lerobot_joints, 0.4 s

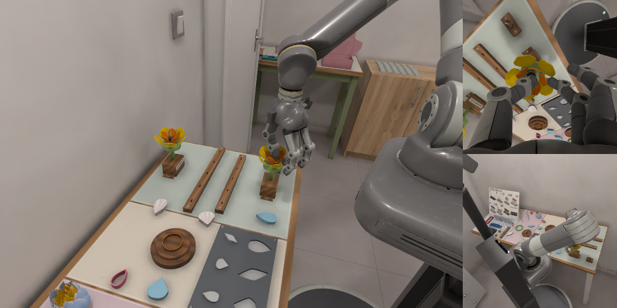R joints 73 47 78 139 -81 61 -128, 407 -31 155, 0 0 -100, -96 27 0, 18, tips 0 -16 176, 30 60 178, 0 25 178, -30 60 178. Torso joints 836. Camera 138 591 602, 48 -67 -57, -80 -60 5
{"j1.pos": 72.5, "j2.pos": 46.7, "j3.pos": 77.7, "j4.pos": 138.6, "j5.pos": -80.7, "j6.pos": 60.7, "j7.pos": -128.5, "grip.pos": 12, "thumb_x.pos": 0.0, "thumb_y.pos": -16.4, "thumb_z.pos": 176.1, "index_x.pos": 30.3, "index_y.pos": 60.2, "index_z.pos": 178.2, "middle_x.pos": 0.0, "middle_y.pos": 24.9, "middle_z.pos": 178.0, "ring_x.pos": -30.3, "ring_y.pos": 60.2, "ring_z.pos": 178.4, "t1.pos": 835.6}

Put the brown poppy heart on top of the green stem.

{"j1.pos": 75.8, "j2.pos": 44.8, "j3.pos": 81.5, "j4.pos": 138.6, "j5.pos": -77.2, "j6.pos": 62.1, "j7.pos": -127.8, "grip.pos": 12, "thumb_x.pos": 0.0, "thumb_y.pos": -16.7, "thumb_z.pos": 176.0, "index_x.pos": 30.3, "index_y.pos": 59.7, "index_z.pos": 178.2, "middle_x.pos": 0.0, "middle_y.pos": 24.4, "middle_z.pos": 178.2, "ring_x.pos": -30.3, "ring_y.pos": 59.7, "ring_z.pos": 178.4, "t1.pos": 835.6}
